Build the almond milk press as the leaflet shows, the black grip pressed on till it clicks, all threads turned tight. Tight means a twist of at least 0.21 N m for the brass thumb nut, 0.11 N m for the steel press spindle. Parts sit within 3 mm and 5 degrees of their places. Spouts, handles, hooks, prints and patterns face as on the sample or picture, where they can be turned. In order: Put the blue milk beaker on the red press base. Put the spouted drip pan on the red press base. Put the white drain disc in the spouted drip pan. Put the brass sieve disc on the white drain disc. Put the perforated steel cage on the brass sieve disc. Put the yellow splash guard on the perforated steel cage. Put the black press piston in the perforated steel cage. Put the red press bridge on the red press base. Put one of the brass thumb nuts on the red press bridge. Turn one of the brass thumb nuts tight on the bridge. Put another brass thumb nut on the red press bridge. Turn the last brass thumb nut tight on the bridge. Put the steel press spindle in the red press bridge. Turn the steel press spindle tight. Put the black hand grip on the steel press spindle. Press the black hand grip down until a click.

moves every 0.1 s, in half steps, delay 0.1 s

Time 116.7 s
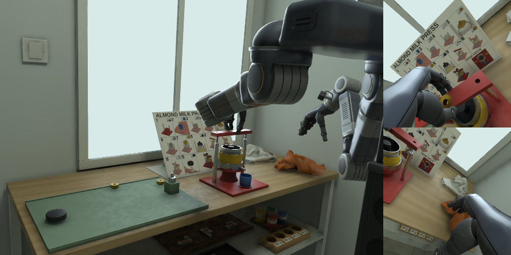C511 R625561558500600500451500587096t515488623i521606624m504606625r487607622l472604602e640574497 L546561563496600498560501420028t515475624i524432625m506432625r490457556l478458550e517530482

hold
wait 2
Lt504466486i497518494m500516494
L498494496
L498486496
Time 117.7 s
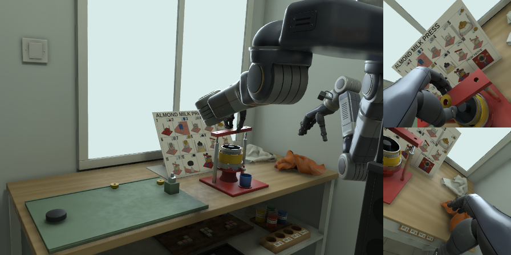C511 R625561558500600500451500587096t515488623i521606624m504606625r487607622l472604602e639574497 L546558562496600498560501420028t516475624i523432625m506432625r490457556l478458550e517529482

hold
hold
hold
L501504497495500509500
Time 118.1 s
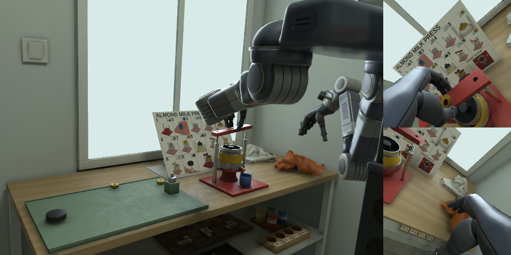C511 R625561558500600500451500587096t515488623i521606624m504606625r487607622l472604602e640574497 L546557563496600498560501420028t516475624i523432625m506432625r490457556l478458550e517529482

L504514498492498517500
L502512499495498513500
L500504500
L497498497
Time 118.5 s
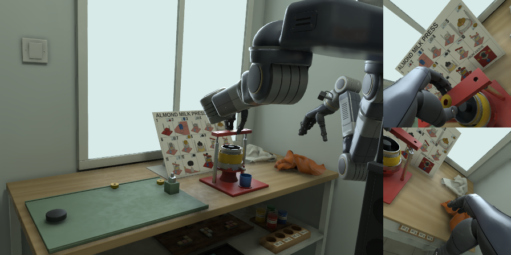C511 R625561558500600500451500587096t515488623i521606624m504606625r487607622l472604602e640574497 L546560563488599494561502420028t516475624i523432625m506432625r490457556l478458550e520528484

L496496495
L498496495
L501494493
L504494494
